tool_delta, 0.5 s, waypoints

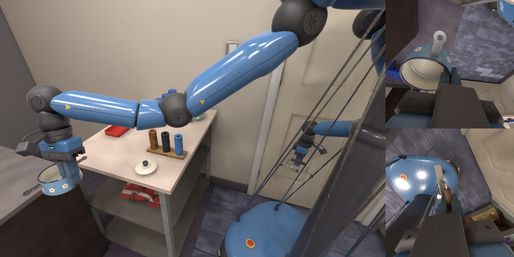R 582 677 766, 0 100 0, 70 0 71, 14. L -344 375 361, 7 97 -24, 96 -13 -24, 7. Base. Camera 1333, -1 51 86, 100 1 0

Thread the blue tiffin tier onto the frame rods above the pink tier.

R501500499501500500486 L599465464488505459493 B500500500
